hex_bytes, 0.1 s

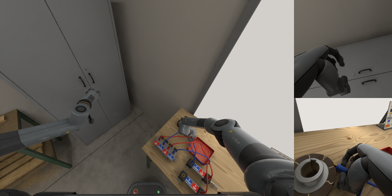R 373 853 406, -1 93 36, 99 6 -13, 6, tips 17 29 107, 25 59 109, 6 44 75, -13 40 67. L -380 452 466, -69 39 61, -59 19 -78, 14, tips 18 -25 108, 26 -68 109, 6 -44 75, -13 -40 67. Base. Camera 852, 0 71 70, 100 0 0

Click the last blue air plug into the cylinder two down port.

7FE802805800800800FFF80D8347E38037C97D28008007ED8007FF7EA800800800800800800D9F800800800800800800800800800800800800800800800
